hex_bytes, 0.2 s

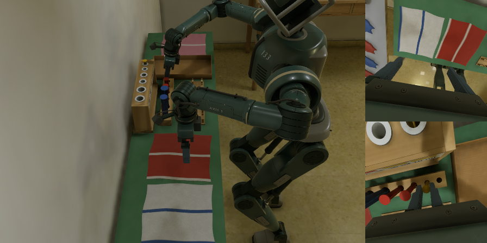R -120 1089 1451, -21 98 0, 2 0 100, 19. L -23 893 817, 0 100 0, 3 0 100, 110. Base. Camera 1195, -3 69 72, 100 4 0

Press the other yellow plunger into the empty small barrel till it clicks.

800800800800800800E6C800800800800800800000800800800
